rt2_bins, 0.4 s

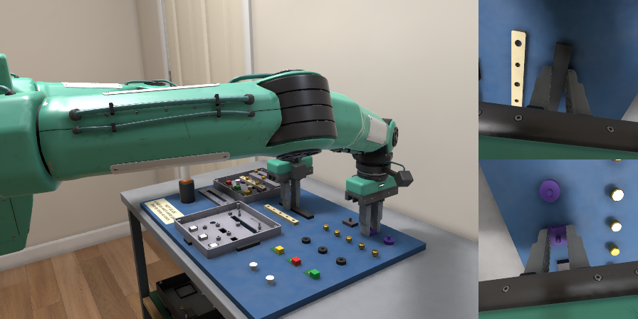R 777 -210 28, 0 0 -100, -100 -3 0, 20. L 717 1 29, 0 -1 -100, 100 3 0, 17. Base. Camera 156 -785 438, 45 85 -28, 87 -48 -5

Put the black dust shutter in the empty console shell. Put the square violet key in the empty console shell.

0 128 128 128 128 128 128 255 127 128 138 128 128 128 255 128 128 128
